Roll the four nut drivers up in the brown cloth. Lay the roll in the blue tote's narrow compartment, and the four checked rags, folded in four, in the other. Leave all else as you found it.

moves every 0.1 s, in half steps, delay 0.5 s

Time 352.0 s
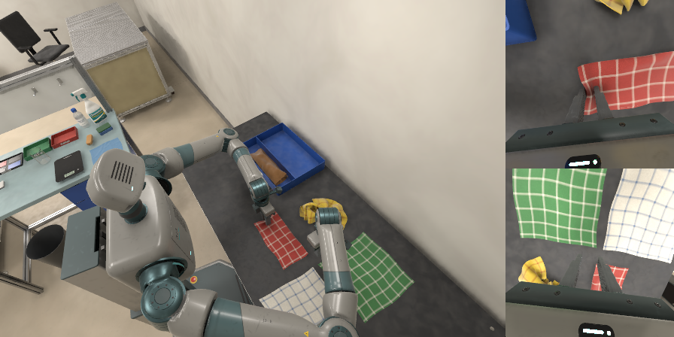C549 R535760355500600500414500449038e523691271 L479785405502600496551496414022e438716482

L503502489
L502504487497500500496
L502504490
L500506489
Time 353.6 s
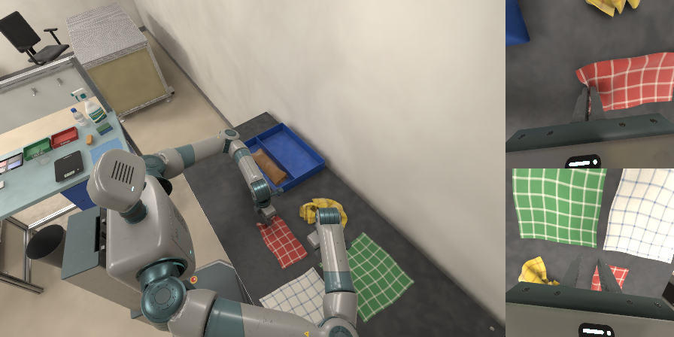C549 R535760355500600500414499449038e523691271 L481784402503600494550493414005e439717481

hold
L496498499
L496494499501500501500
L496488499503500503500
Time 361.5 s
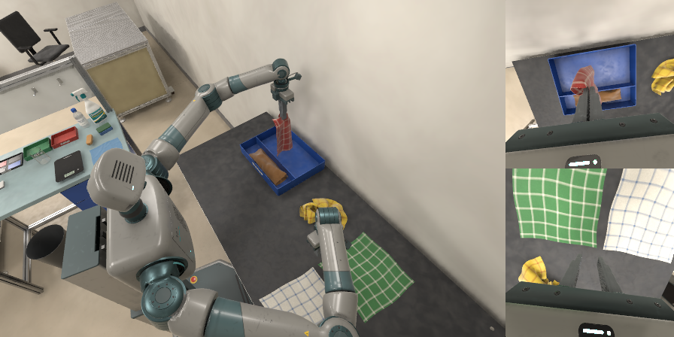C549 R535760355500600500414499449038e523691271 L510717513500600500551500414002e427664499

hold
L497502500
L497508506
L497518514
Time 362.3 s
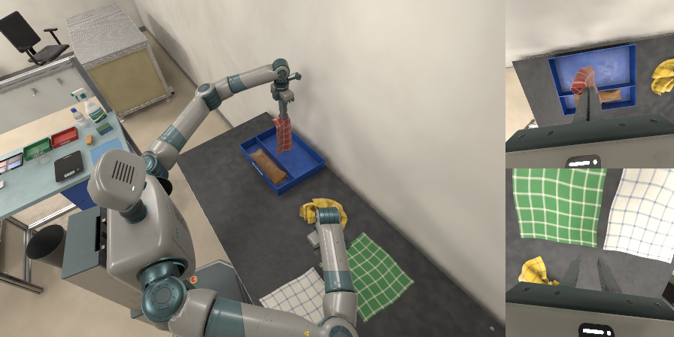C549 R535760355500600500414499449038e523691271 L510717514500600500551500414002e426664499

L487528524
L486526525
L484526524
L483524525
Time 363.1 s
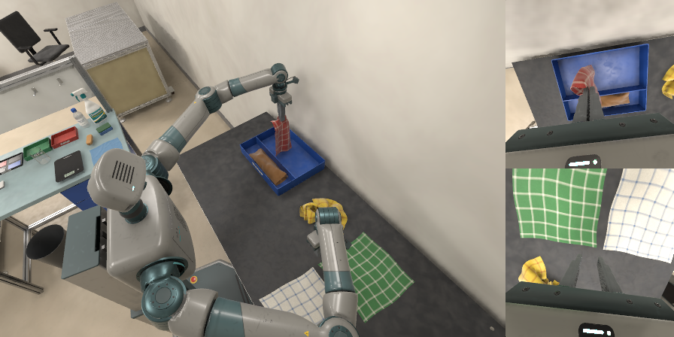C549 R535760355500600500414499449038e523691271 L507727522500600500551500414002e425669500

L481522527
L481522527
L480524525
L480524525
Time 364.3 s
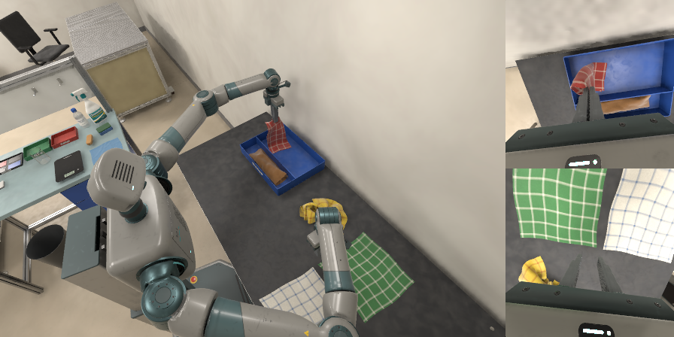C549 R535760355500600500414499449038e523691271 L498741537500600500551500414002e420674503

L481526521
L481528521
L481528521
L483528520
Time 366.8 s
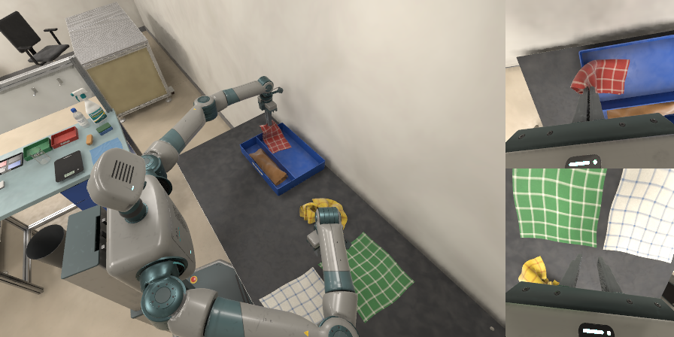C549 R535760355500600500414499449038e523691271 L491757549499600501550501413002e418682503

L512514463521516507500
L509514461521514507500e510500496
L508516462521510507500
L507516465518506507500
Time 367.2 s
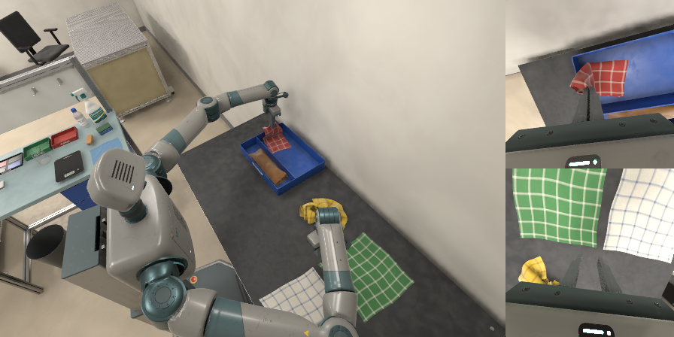C549 R535760355500600500414499449038e523691271 L495759545495599510542511410002e421682502

L507520468518502507500
L509522472518500507500
L509524472520500506500
L506524475520500506500
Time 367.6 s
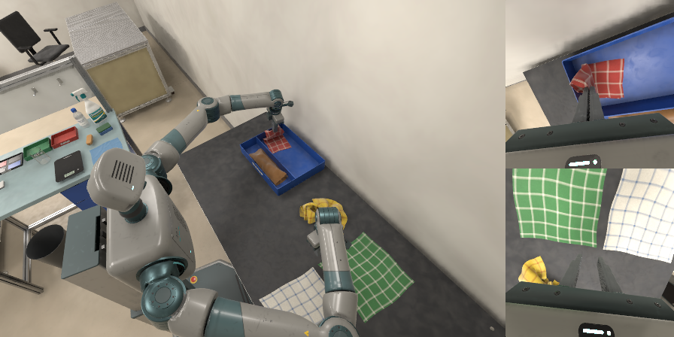C549 R535760355500600500414499449038e523691271 L497763539492597523533525409002e421682502

L505524476520500506500
L506522477517500506500
L504522479517500506500
L504522482517500506500
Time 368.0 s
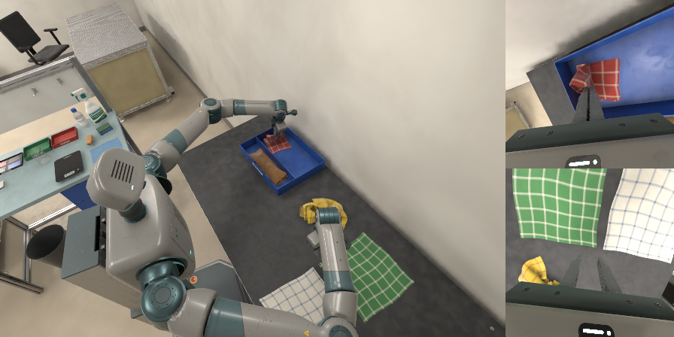C549 R535760355500600500414499449038e523691271 L499767534488593534531536412002e425684500

L504520482517500506500
L503520483516500504500
L502520484516500504500
L502520487513500504500
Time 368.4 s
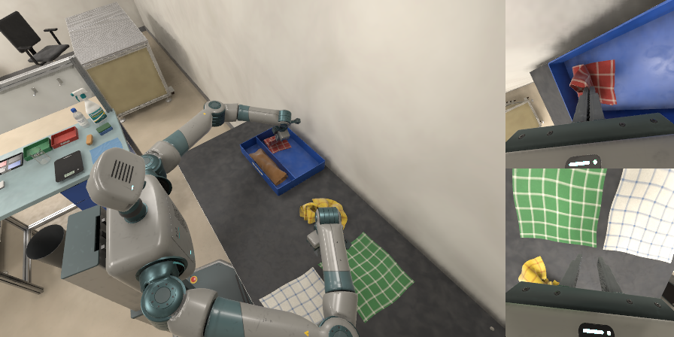C549 R535760355500600500414499449038e523691271 L500771531484589543530546416002e429687498

L500518489513500504500
L501514493
L500508494507500501500
hold
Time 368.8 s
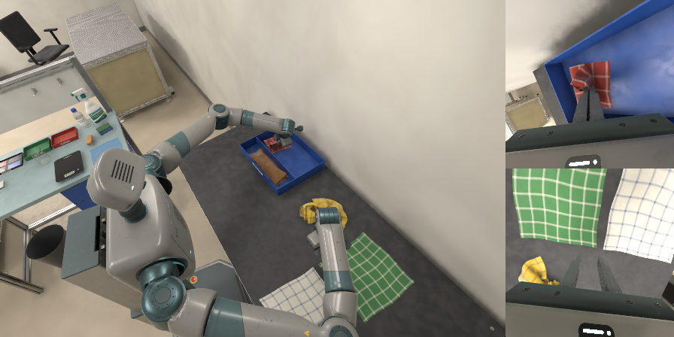C549 R535760355500600500414499449038e523691271 L501775528482584551528555421002e433690495

L497500497
hold
hold
hold
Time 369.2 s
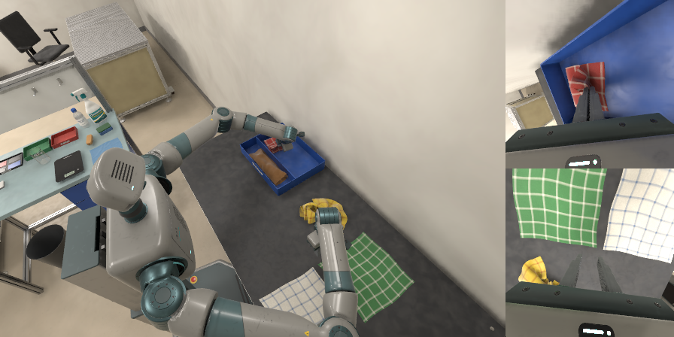C549 R535760355500600500414499449038e523691271 L502778527480580556527560424002e435692492

hold
hold
hold
L500498500
Le513498493
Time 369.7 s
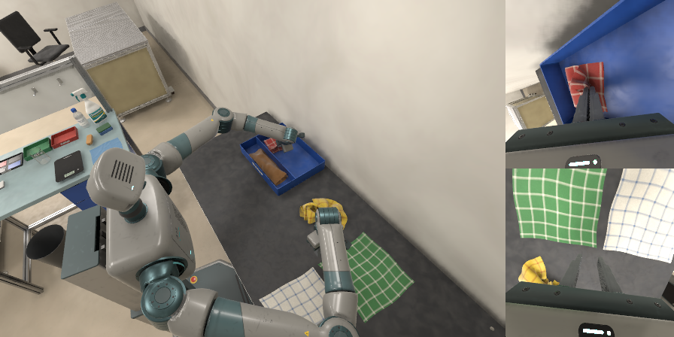C549 R535760355500600500414499449038e523691271 L502779527480580557527560425002e436693492

hold
hold
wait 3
L497496497500500500510
L497496497500500500520
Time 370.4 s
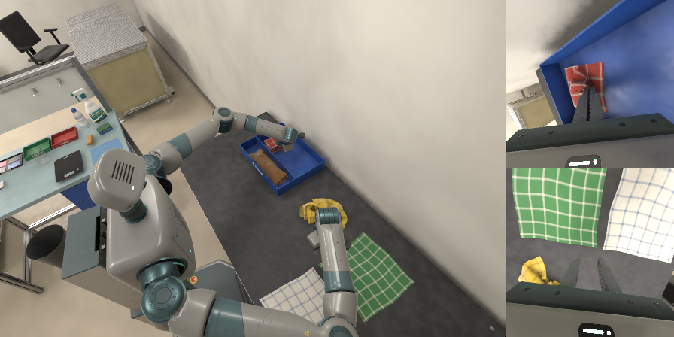C549 R535760355500600500414499449038e523691271 L502779527480580557527560425002e436692492

L497494497
L497494497500500500508
L499494499
hold
L499496499
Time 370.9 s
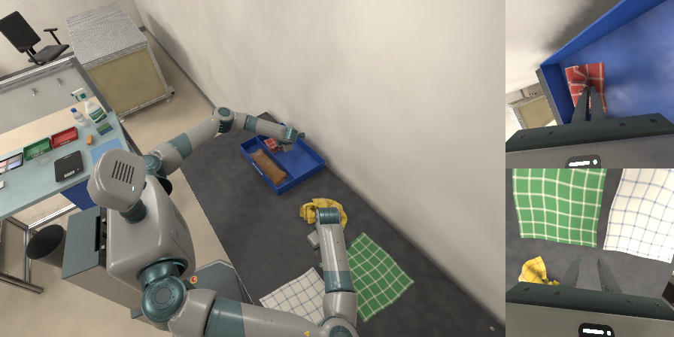C549 R535760355500600500414499449038e523691271 L502779527480580557527560425022e436692492

hold
L500496494
L500496492
L503496486
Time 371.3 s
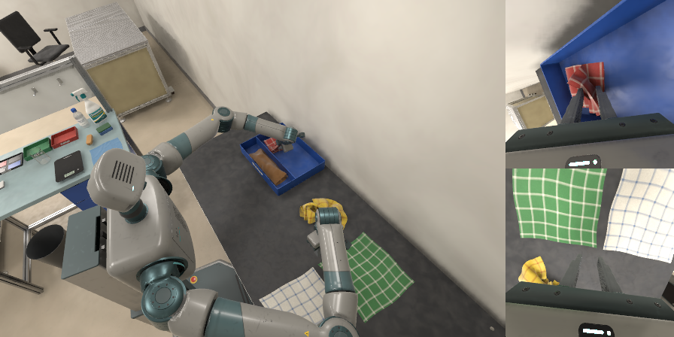C549 R535760355500600500414499449038e523691271 L502778527480580556527560425030e436691492

L504496482497500500500
L506498477
L505496476496500499500
L505496476494500497500
L506492475492500497500
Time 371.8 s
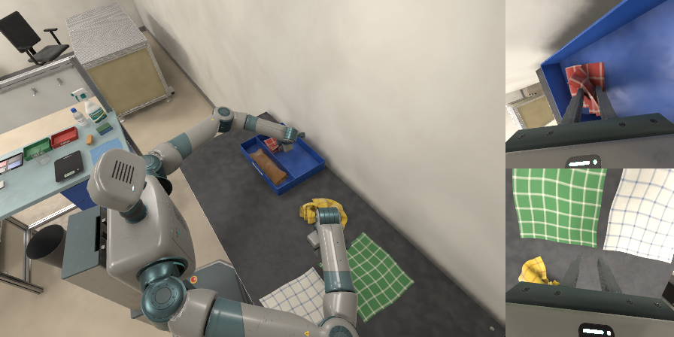C549 R535760355500600500414499449038e523691271 L502778526480580556527560425030e436691492

L506486475490500496500
L507478473487500496500
L505472476483500494500
L504468479480500494500
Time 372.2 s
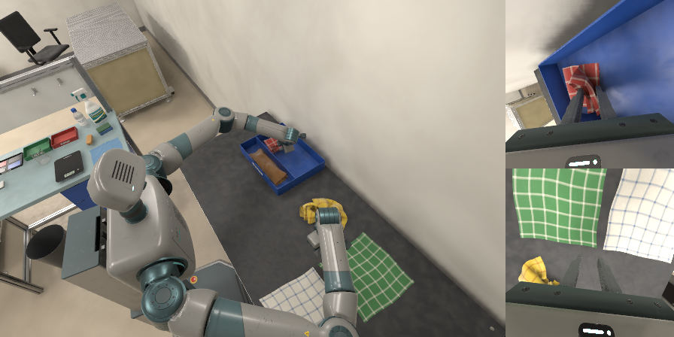C549 R535760355500600500414499449038e523691271 L503778523480581555527558424030e437691492

L502462484479500493500
L503456489475500491504
L501452493473500490500
L500454494472500491500
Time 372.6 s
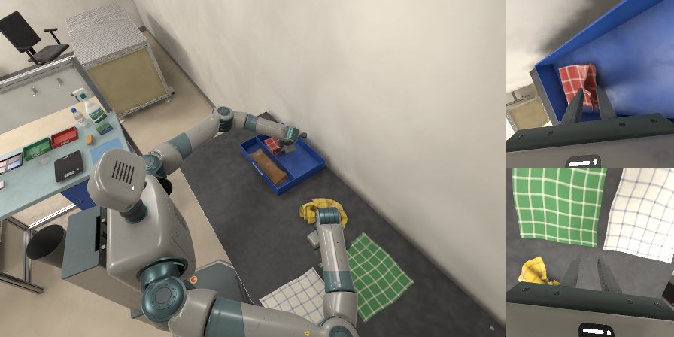C549 R535760355500600500414499449038e523691271 L505776519482585550529553420030e436690493

L500460494477500491500e484480513
L499468496482500493500
hold
L497490497
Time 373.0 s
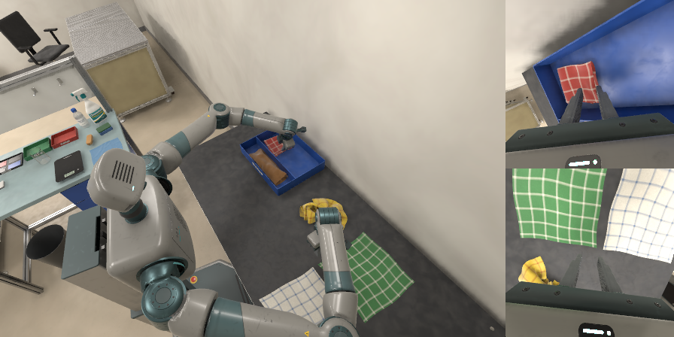C549 R535760355500600500414499449038e523691271 L506770516487591538531540414034e431686496

hold
L499496499
hold
L497498497497500500494
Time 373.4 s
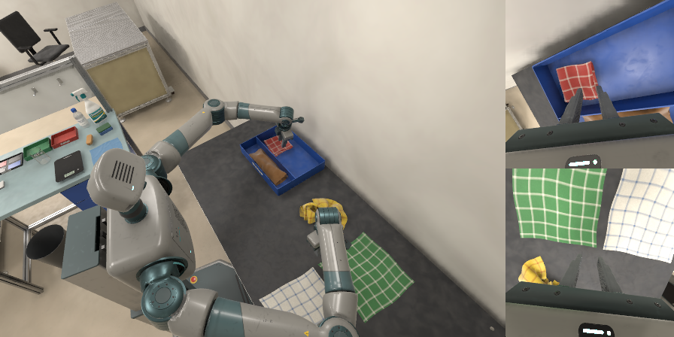C549 R535760355500600500414499449038e523691271 L506763516491596526532527409034e427683499

L494504489492498497500
L490512479483496494488
L486524469475494491500
L485532464469494488492
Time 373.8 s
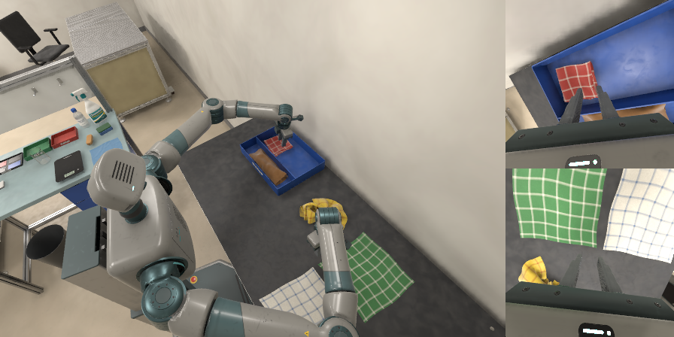C549 R535760355500600500414499449038e523691271 L506763516492597524532526409034e427683499

L483540466470494490500
L486544472476494490493
L489544477485496493500
L490542484
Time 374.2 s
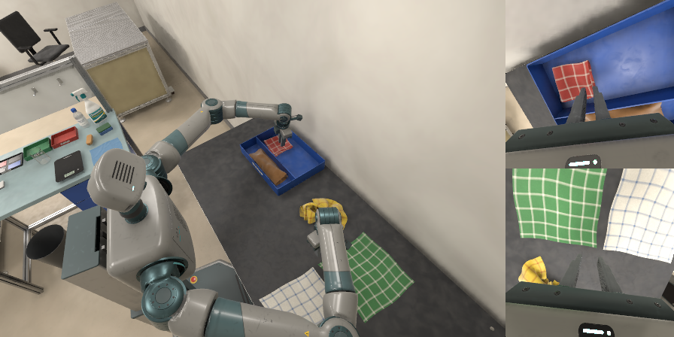C549 R535760355500600500414499449038e523691271 L505765513494598516535518408016e424684500

L492538489496500499500
L493534493
L494532494
L494530494
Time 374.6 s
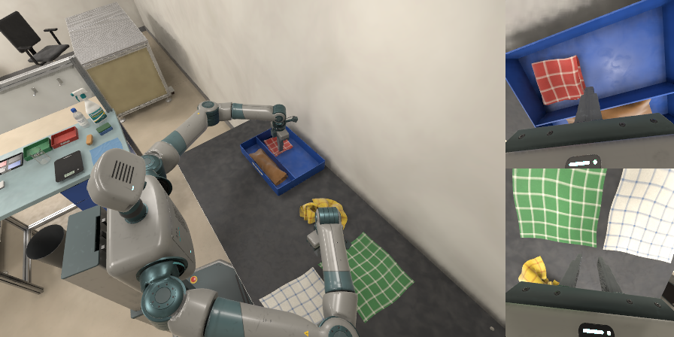C549 R535760355500600500414499449038e523691271 L503772508499600501538502408000e419689502

L497524494
L497520497e511504494
L497512497e511504494
Le510500496
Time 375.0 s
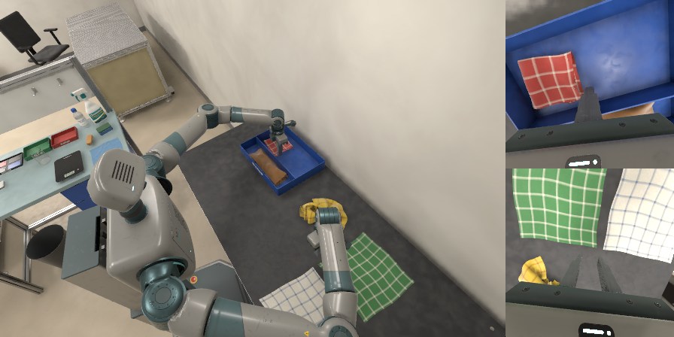C549 R535760355500600500414499449038e523691271 L502779507500600499538500408000e418693502

hold
hold
hold
hold
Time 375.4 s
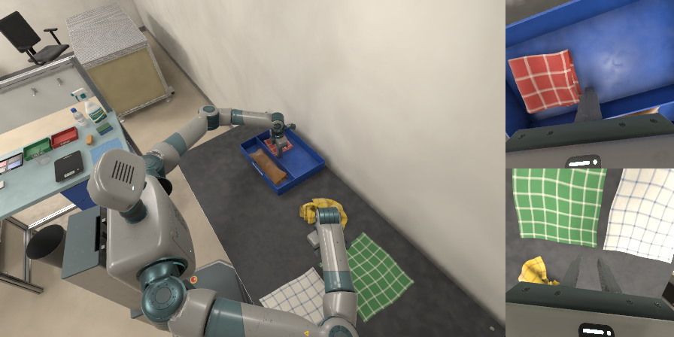C549 R535760355500600500414499449038e523691271 L501784506500600499538500408000e419694501

L499498499
L499500499
L499502499
hold
L499504499
hold
L499502499
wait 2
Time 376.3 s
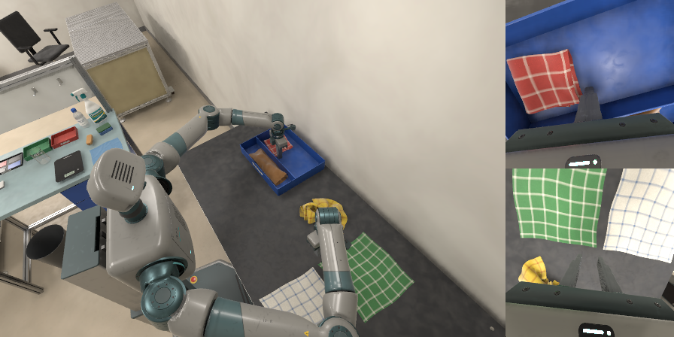C549 R535760355500600500414500449038e523691271 L501784506500600500538500408000e419694501

L497502500
L496500504
L494500508
L493502513
L490502515
L490502515
L488502517
L490502515
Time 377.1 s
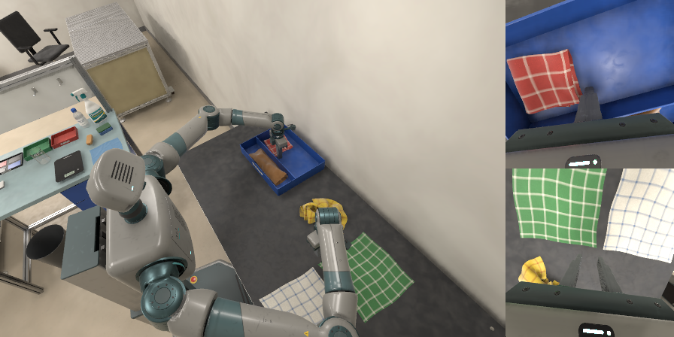C549 R535760355500600500414499449038e523691271 L501784507500600499538499408000e419694501

L490502515
L490500515
L490500515
L490502515
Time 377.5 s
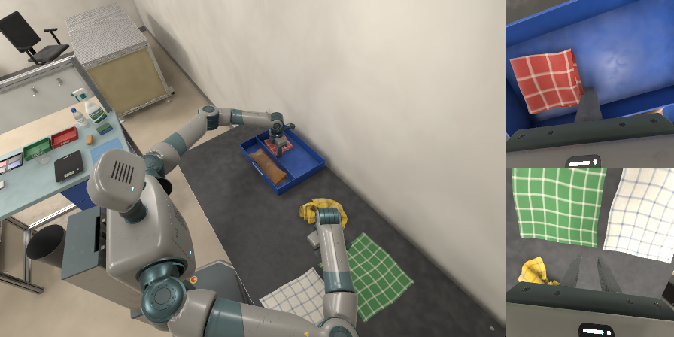C549 R535760355500600500414500449038e523691271 L500784509500600499538499408000e418694501

L491500514
L490502515
L493502513
L494502508
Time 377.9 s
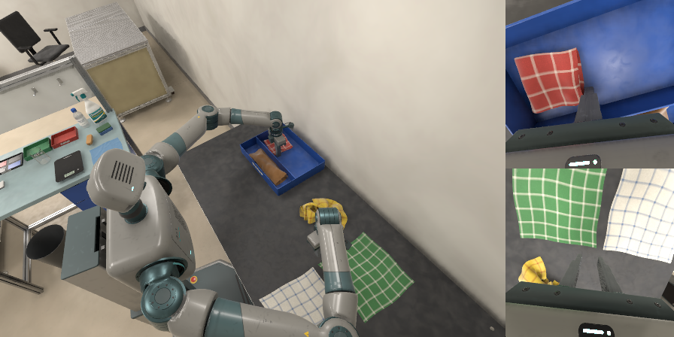C549 R535760355500600500414500449038e523691271 L499784511500600499538499408000e417694502

hold
hold
L497500500
L500498497
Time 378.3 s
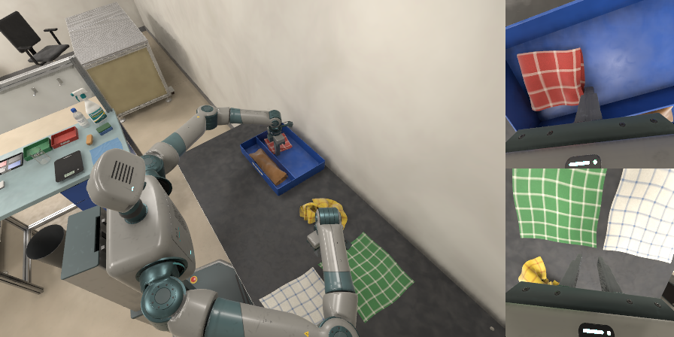C549 R535760355500600500414500449038e523691271 L498784513500600499538499408000e416694502

L503496492
L506490486
L510478479
L510466476
L510458476
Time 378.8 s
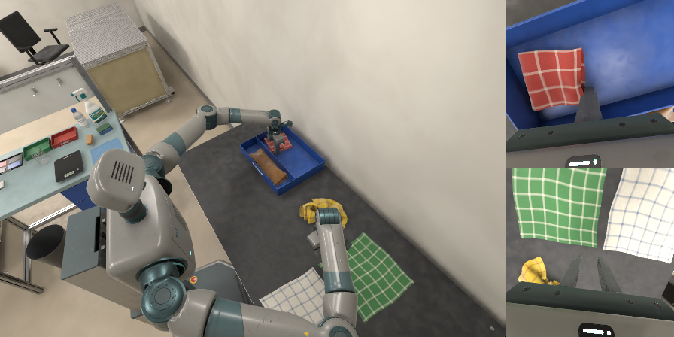C549 R535760355500600500414499449038e523691271 L498784514500600499538499408000e416694502

L510456476500500500510
L513452476500500500507
L514448475500500500510
L519444471
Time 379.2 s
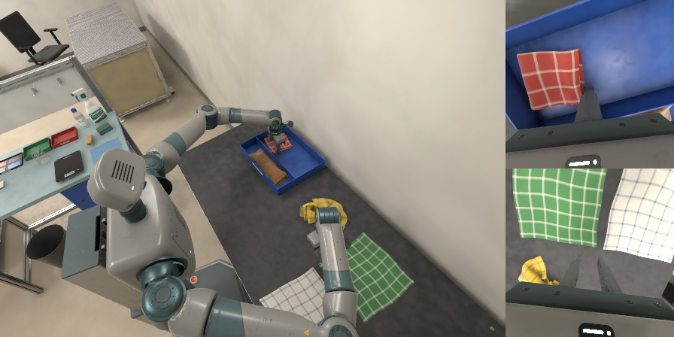C549 R535760355500600500414499449038e523691271 L499781512500600500538500408000e417693502

L520442469500500500508
L524440468
L526442469500500500503e534472489
L524450473e531474489
